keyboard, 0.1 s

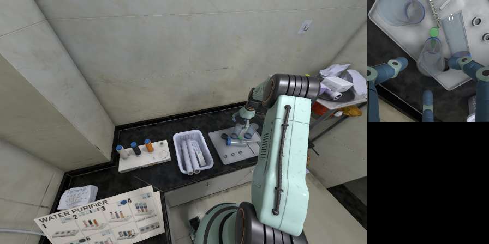R 413 648 586, 3 100 9, -85 7 -52, 71, tips 0 -44 146, 38 22 146, -38 22 146. Base. Head -16 48. Camera 827, 0 74 67, 100 0 0

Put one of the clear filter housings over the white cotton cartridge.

-
